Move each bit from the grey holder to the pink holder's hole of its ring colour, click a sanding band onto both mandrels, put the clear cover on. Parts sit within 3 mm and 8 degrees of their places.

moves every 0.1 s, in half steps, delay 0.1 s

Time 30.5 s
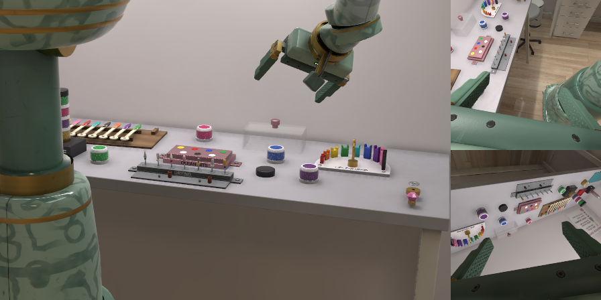C518 R533577575462565566408463484110e542501480 L413582605577563494476519405110e345522546

hold
B501499505
B505497517
B510494533
B514492548
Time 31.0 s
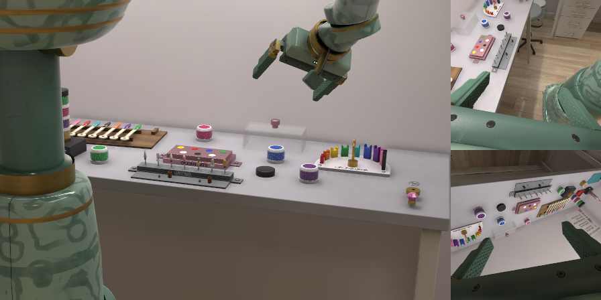C518 R531576581460565564409464480110e545501486 L411581605578563497481520404110e345522544

B518490561
B520489569
B521488573
B520489571
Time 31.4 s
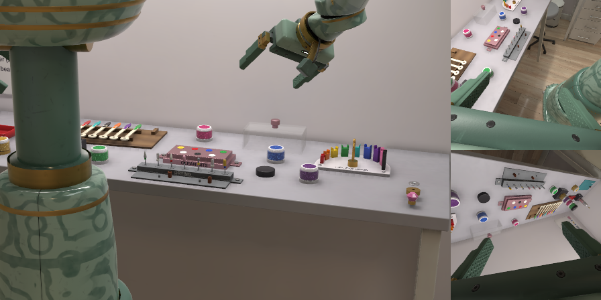C518 R523577607448565555415463463110e555501516 L400582607577563512500519402110e347522534

B519490565
B517491556
B512493541
B507495526
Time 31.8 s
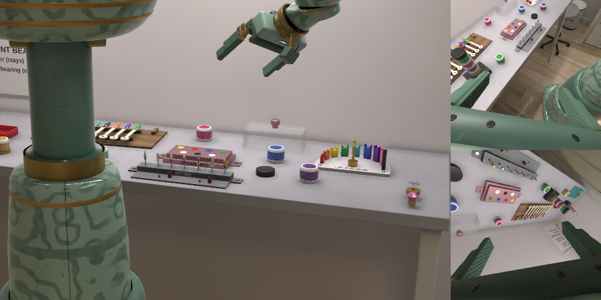C518 R513577625440565546421463450110e558501538 L391582607574563523514519403110e350522527

hold
hold
hold
hold
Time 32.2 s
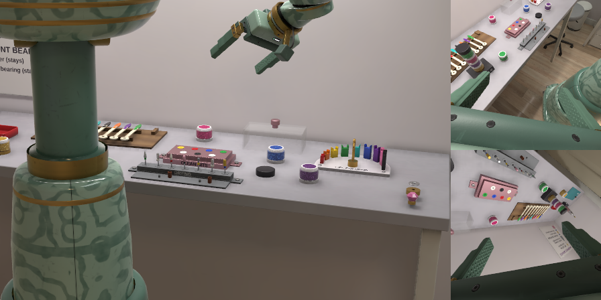C518 R511577628439565545423463448110e558501545 L389582607573563526517519403110e351522525

hold
hold
hold
hold
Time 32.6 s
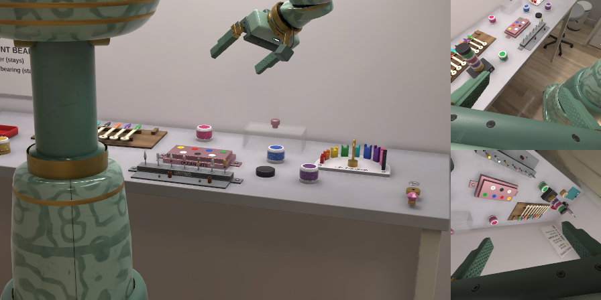C518 R511577628439565545423463448110e558501545 L389582607573563526517519403110e351522525

R498498498510488485460
R498500498522474467460
R498500498534460451460
R496498497538450440460e511488505
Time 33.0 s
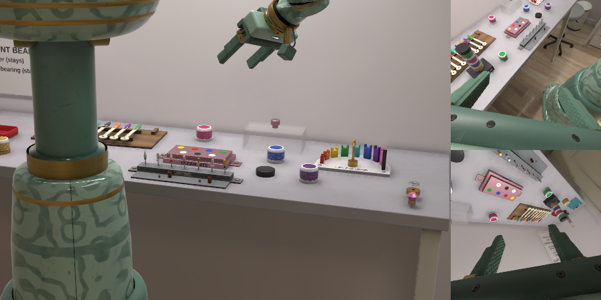C518 R510577628444570544426481436070e560500546 L389582607573563526517519403110e351522525

R495496495540442434460
R496498497535438431484
R496498497533434429500
R496496499529430430500
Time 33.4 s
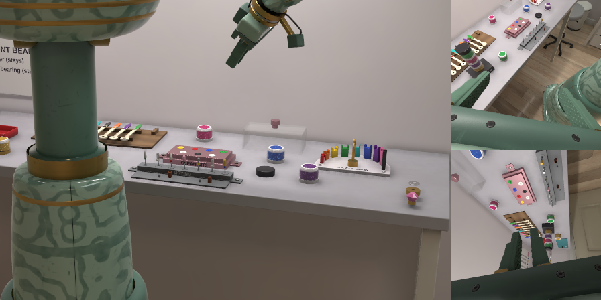C518 R509576627463582544470535411015e560499546 L389582607573563526517519403110e351522525

R497496496523428430500
R498496498517428431500
R497498496513426432500
R496496497507424432500
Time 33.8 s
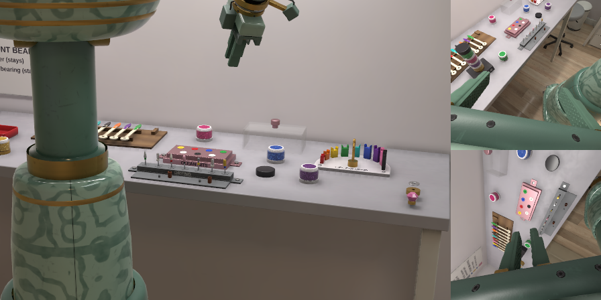C518 R508576626483589542539545420015e560500552 L389582607573563526517519403110e351522525

R495494495501422435500
R495494495497422436500
R497496494495430444500
R496496497492444455500
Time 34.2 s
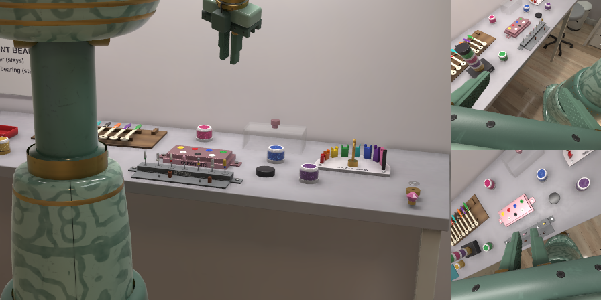C518 R508575626501592539585519451015e559500560 L389582607573563526517519403110e351522525

R497496496494464471500
R496496497496480484500
R498498498
hold
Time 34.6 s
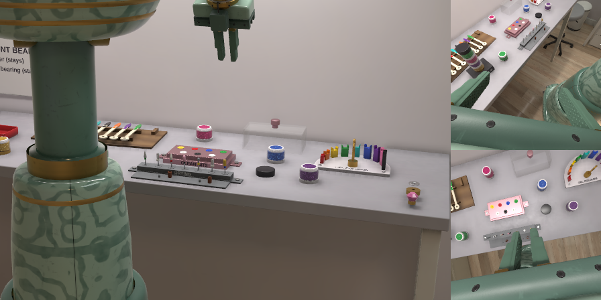C518 R507574625510593536596500473015e557502565 L389582607573563526517519403110e351522525

hold
R500502500 L500502500
R500510500e495516493 L500510500e488504502
R500522498e492534485 L500522500e478514503
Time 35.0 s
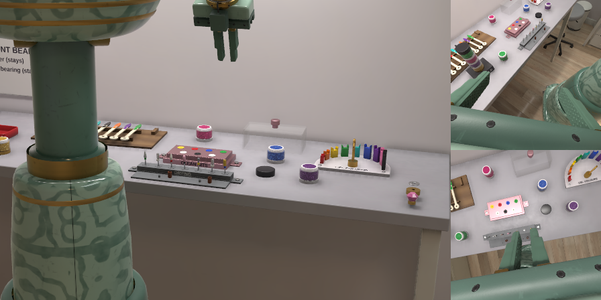C518 R507575625510593536596500473015e557503564 L389583607573563526517519403110e350522525

R500534498e491550481 L500534498e476526503
R500544498e489556481 L500542500e482534504
R502554500e485560482 L500552500e487538508
R502554500e488558483 L500552500e489538508
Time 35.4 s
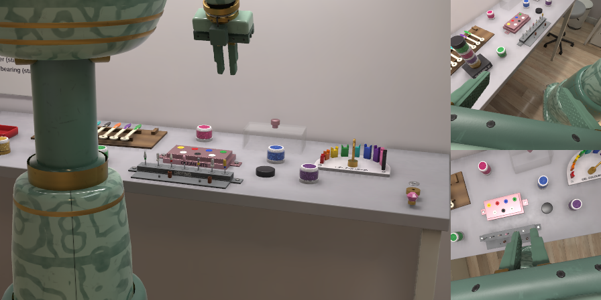C518 R507583625510593536596500473015e555511561 L390590607573563526517519403110e347526526

R500546500e490554487 L500546500e490538503
R500542498e492552489 L500542500e490538503
R500542500e493550491 L500542500e490538503
R500544500e493552491 L500544498e492538503
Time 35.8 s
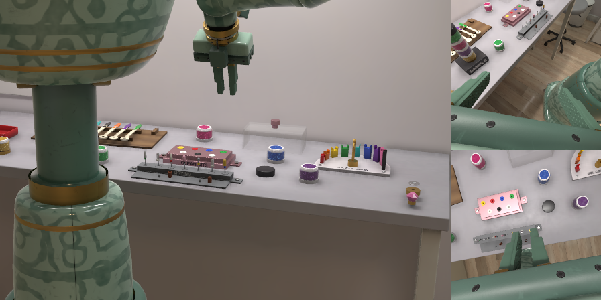C518 R507593625510593536596500473015e553522558 L390600607573563526517519403110e345534527

R500540500e493550491 L500542498e492538501
R500540500e493548491 L500540500e492538501
R500542498e493550491 L500540500e492538503
R500542500e490550489 L500542500e492538503
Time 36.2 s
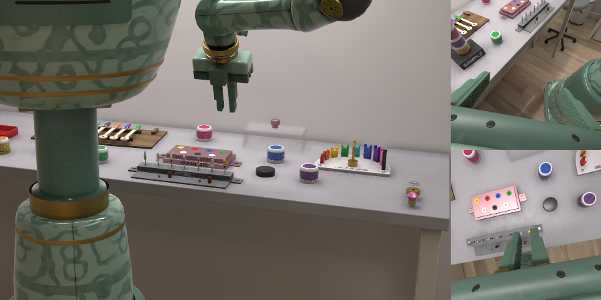C518 R507603625510593536596500473015e551535556 L389610607573563526517519403110e343544528

R500540500e490550489 L500540500e492538503
R500540500e490550489 L500540500e492538503
R500540498e490550489 L500540500e490538503
R500542498e488554485 L500542500e490538503
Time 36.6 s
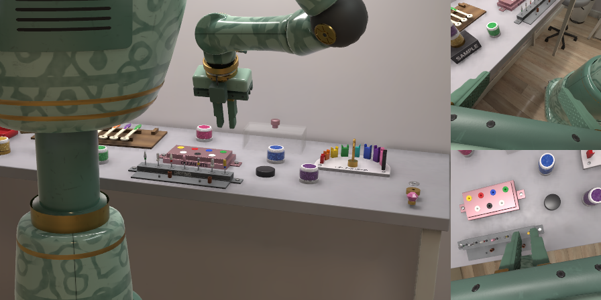C518 R507611625510593536596500473015e550543554 L390618607573563526517519403110e342550528

R500540500e486554484 L500540500e488536504
R500534500e484554484 L500534498e484534502
R502522500e484546484 L500522500e482526500
R500512500e481532482 L500510500e486512502
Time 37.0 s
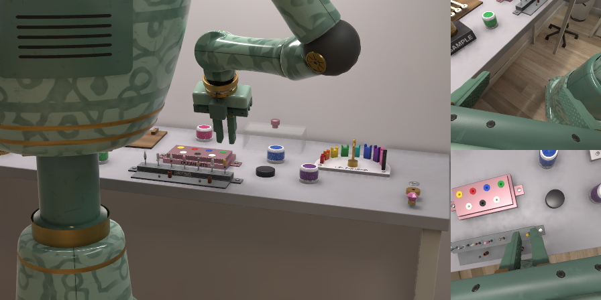C518 R507619625510593536596500473015e546557550 L389626607573563526517519403110e338559529

R500504500e487514490
hold
hold
hold
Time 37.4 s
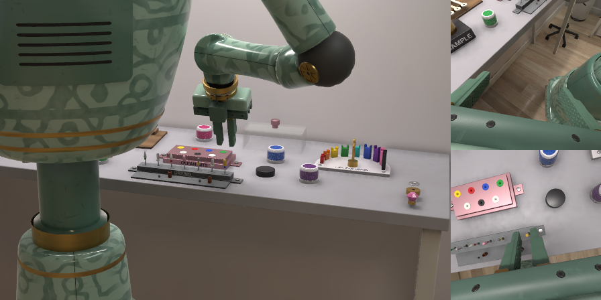C518 R507619625510593536596500473015e545558549 L389626607573563526517519403110e337559529

R500522498
R499542496498502498500
R497550496
R498544498
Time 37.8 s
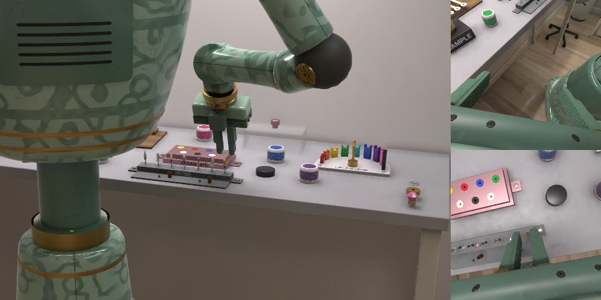C518 R507626625511593535596499472015e543560549 L389627607573563526517519403110e337560529

R500536498
R500526498
R500512500
hold
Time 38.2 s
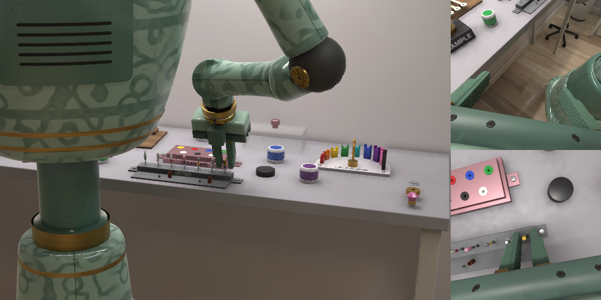C518 R507632625511593535596499472015e541561549 L389627607573563526517519403110e337560529

hold
R500500498500500502485
hold
R500500500500500500500
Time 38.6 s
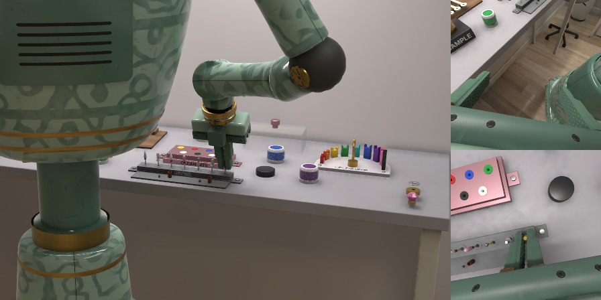C518 R507632625510593536596500472005e541561549 L389627607573563526517519403110e337560529

hold
R500496500
R500474500
R501452504
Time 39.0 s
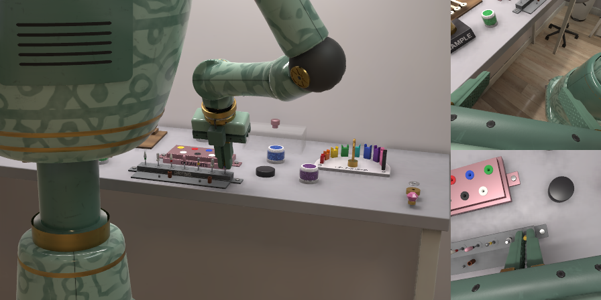C518 R507631625511593535596500472005e541561549 L389627607573563526517519403110e337560529

R493452525
R485466550
R476480580e471518566
R473490598
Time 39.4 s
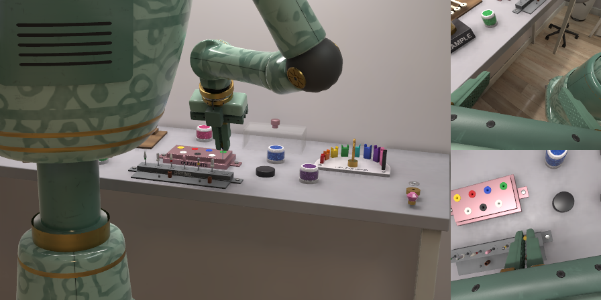C518 R505622632511593535596500472005e540561552 L389627607573563526517519403110e337560529

R472502607
R471512601
R477520582
R482522561
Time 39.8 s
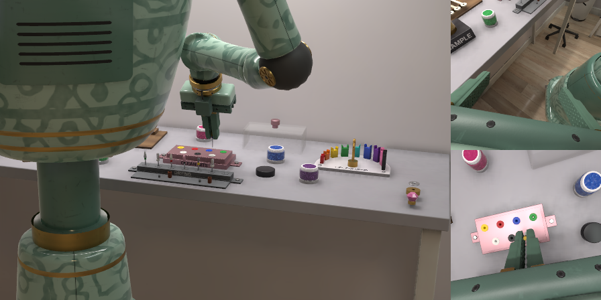C518 R499624653511593535596499472005e530565570 L389627607573563526517519403110e337559529

R490516532500498502500
hold
hold
hold
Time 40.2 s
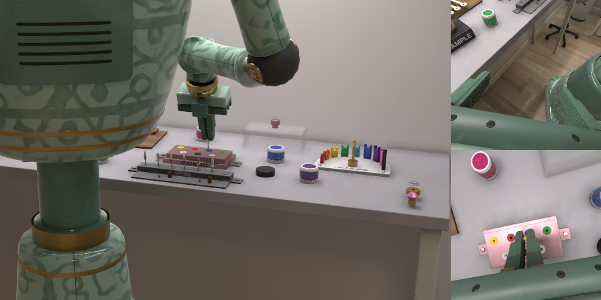C518 R498627659510593535596500472005e526565577 L389627607573563526517519403110e337559529

hold
hold
R504502499
R506506499
R504508499
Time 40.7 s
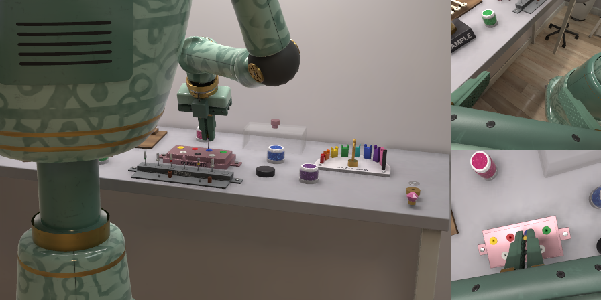C518 R498627659510593535596500472005e526565577 L389627607573563526517519403110e337559529

R500510500
R500510500
R500512500
R500512500
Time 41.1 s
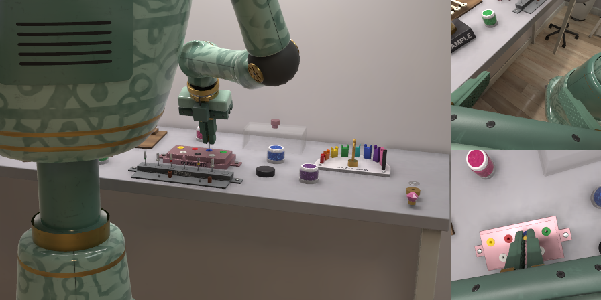C518 R498629659510593535596500472005e526565577 L389627607573563526517519403110e337559529

R500510500
R500506498
hold
hold
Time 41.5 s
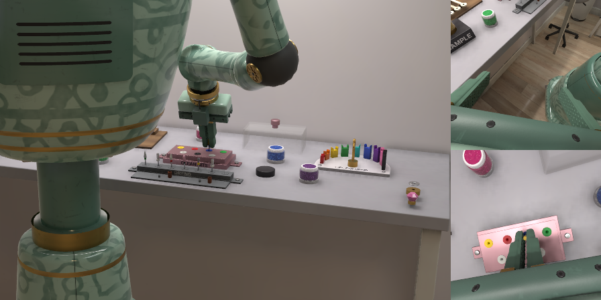C518 R498631659510593535596500472005e525565577 L389627607573563526517519403110e337559529

hold
hold
R502500500500500500510
hold
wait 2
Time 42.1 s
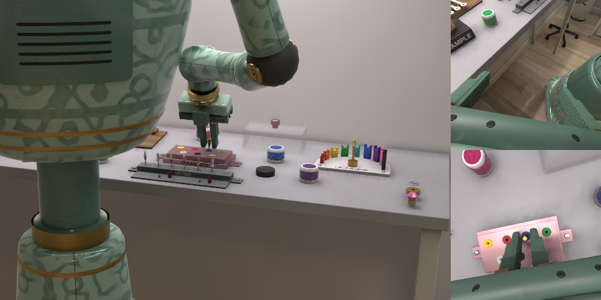C518 R499631659510593535596500472015e525565577 L389627607573563526517519403110e337559529

R498488498
R497464492
R499454480
R501464464
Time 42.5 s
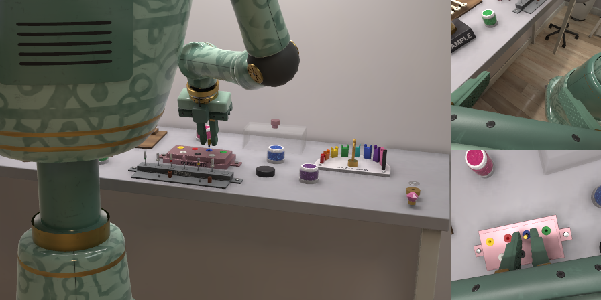C518 R498628658510593535596500472015e526565576 L389627607573563526517519403110e337559529

R504482441e528500456
R505492421500502500500e534498439
R506498408
R507502404
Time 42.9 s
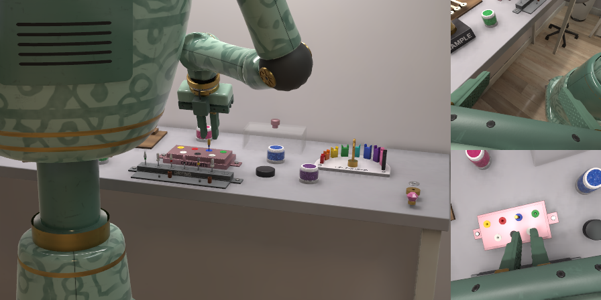C518 R499623647510593536596500472015e531565567 L389627607573563526517519403110e337560529

R506506412500500498500
R505512433
R502520455500500500500
R501534480
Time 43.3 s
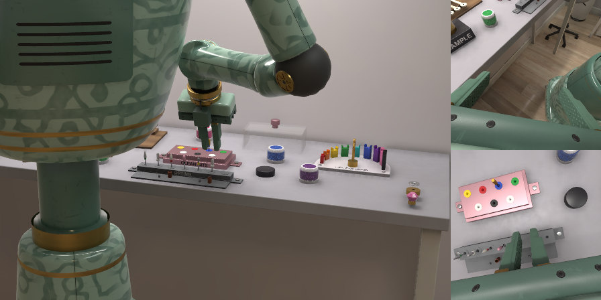C518 R500624628511593536596500472015e537563551 L389627607573563526517519403110e337559529

R501538494
R500532500
R500520500
hold
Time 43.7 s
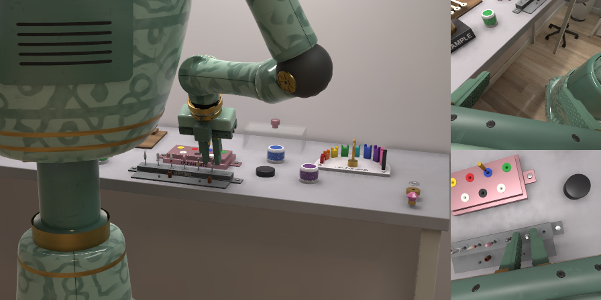C518 R500631627510593536596500472015e536564551 L389627607573563526517519403110e337559529

hold
hold
R500500500500500500485
hold
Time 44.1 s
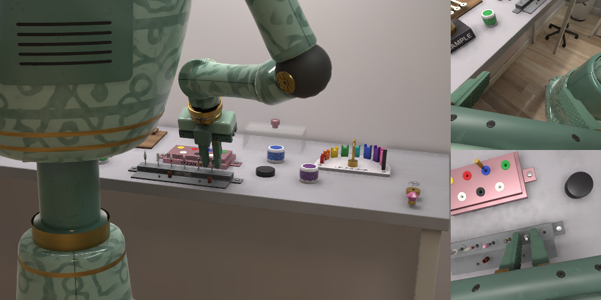C518 R500632627510593536596500472015e536564551 L389627607573563526517519403110e337559529

hold
hold
R500488500
R500464500e510496501
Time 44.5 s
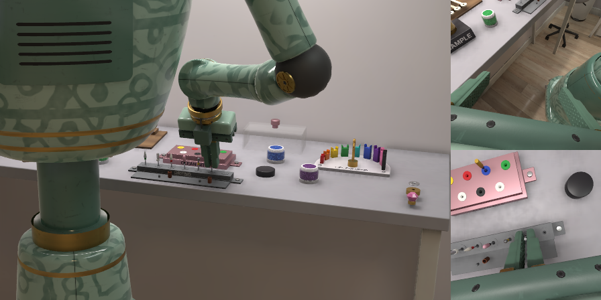C518 R500631627510593536596500472006e536564551 L389627607573563526517519403110e337559529

R499448510e509496509
R501452534
R501472564
R500492589
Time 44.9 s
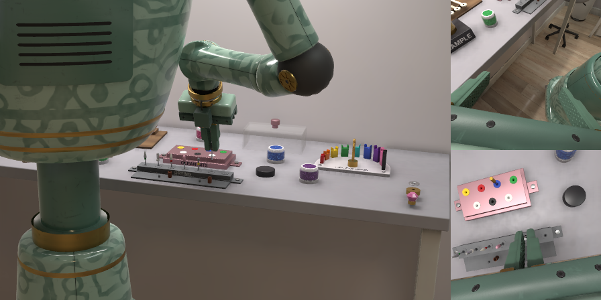C518 R500623631510593536596500472006e537563553 L389627607573563526517519403110e337560529

R500510591
R500522577
R500524548
R499514520
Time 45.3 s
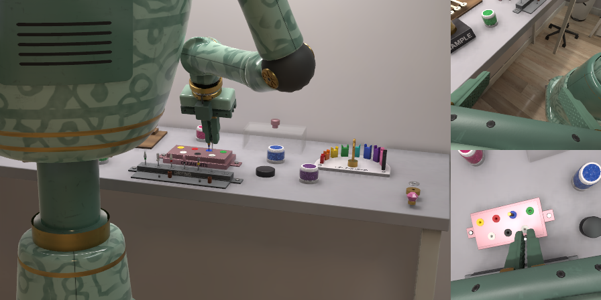C518 R500625649511593535596500472006e531565567 L389627607573563526517519403110e337560529

hold
hold
R502500500
hold
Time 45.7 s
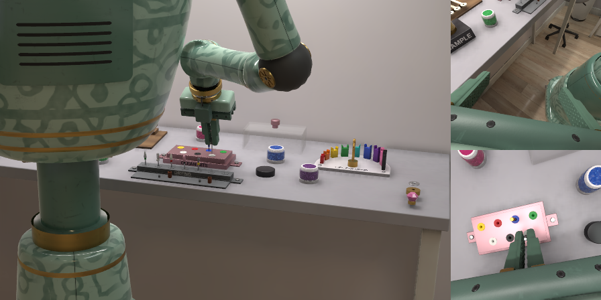C518 R500627650511593536596500472006e530565569 L389627607573563526517519403110e337560529

R500502500
R500506500
R500510500
R500510500
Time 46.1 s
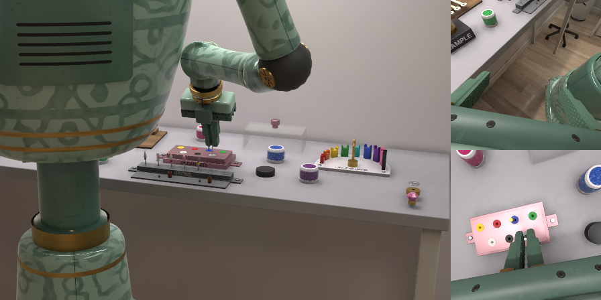C518 R500628650511593536596500472006e530565569 L389627607573563526517519403110e337560529

R500510498
R500512498
R500512498
R500510500
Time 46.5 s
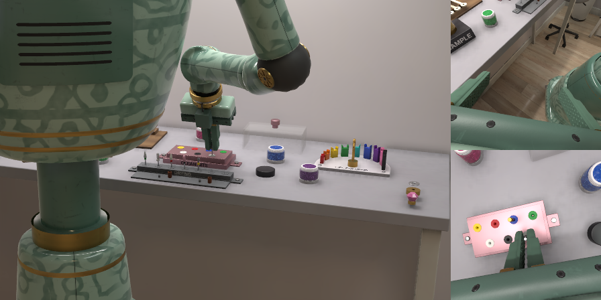C518 R500630650511593536596500472006e530566569 L389627607573563526517519403110e337560529

hold
hold
hold
R502500498500500500510
R502500498500500500509
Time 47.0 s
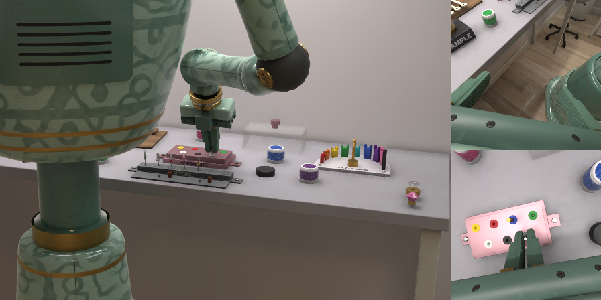C518 R500631650511593536596500472006e529566569 L389627607573563526517519403110e337560529

hold
hold
R500490498
R497466494
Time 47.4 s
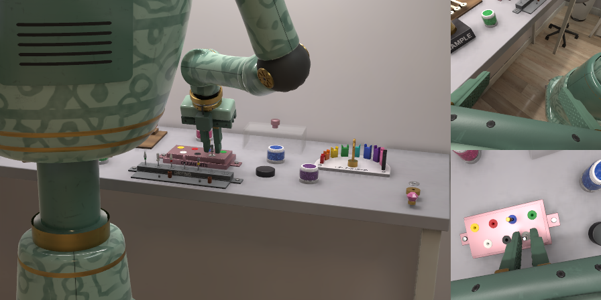C518 R500631650511593536596500472015e530566569 L389627607573563526517519403110e337560529

R491452477e514496484
R480460440
R470480411
R467502406
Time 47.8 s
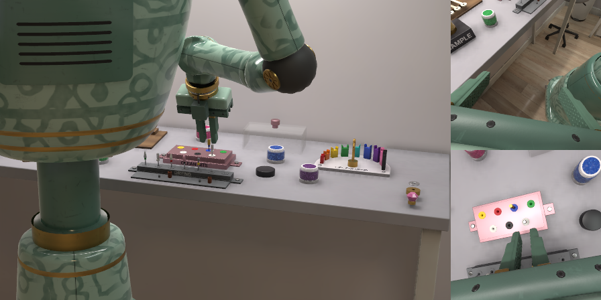C518 R497623642510593536596500472015e532565565 L389627607573563526517519403110e337559529

R474520423
R486536457
R496540488
R500534500
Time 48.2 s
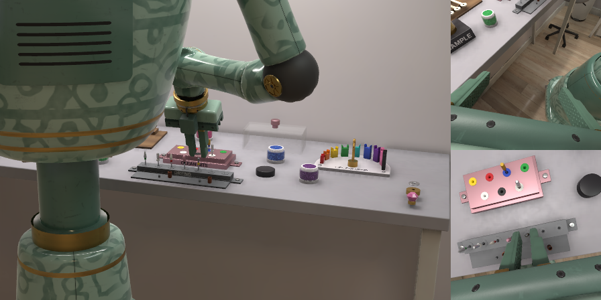C518 R493628629511593536596500472015e531566554 L389627607573563526517519403110e337559529

R500520500
R500508498
hold
R500500500
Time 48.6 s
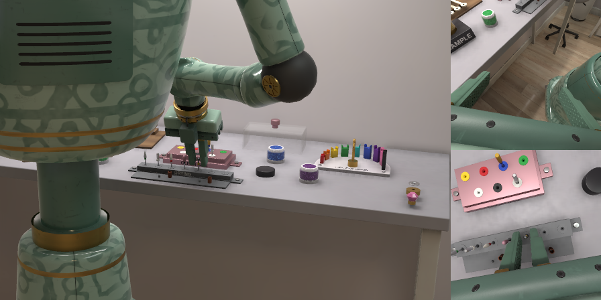C518 R493632629511593536596500472015e531567554 L389627607573563526517519403110e337559529

hold
R500500500500500500485
hold
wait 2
R500490500
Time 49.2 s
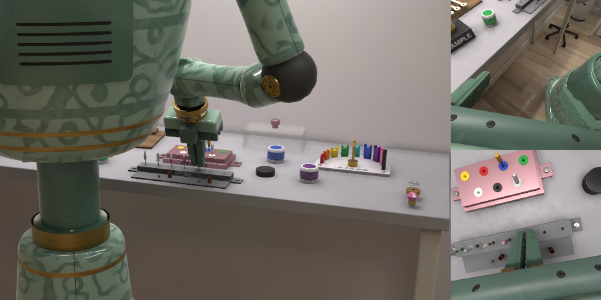C518 R493632629511593536596500472004e531567554 L389627607573563526517519403110e337559529

R500466500e508496499
R497450508e505498505
R490454534
R480470561
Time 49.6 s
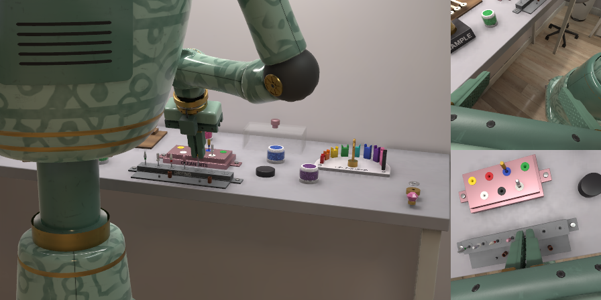C518 R492625630510593536596500472004e530567556 L389627607573563526517519403110e337559529

R472484589
R467494603
R466504605
R469514597e455490589
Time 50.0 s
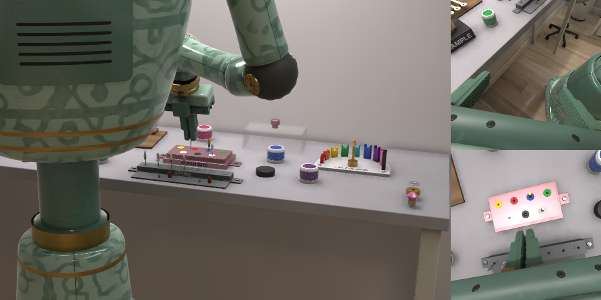C518 R488622646511593535596499472004e522569568 L389627607573563526517519403110e337559529

R474522578
R485522554
R493512525
hold
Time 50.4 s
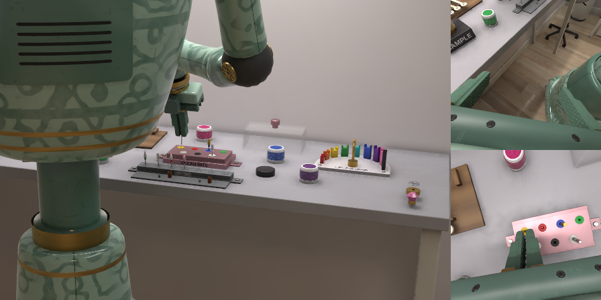C518 R482627664511593535596500471004e513566584 L389627607573563526517519403110e337559529

R500500498
hold
hold
R500504498
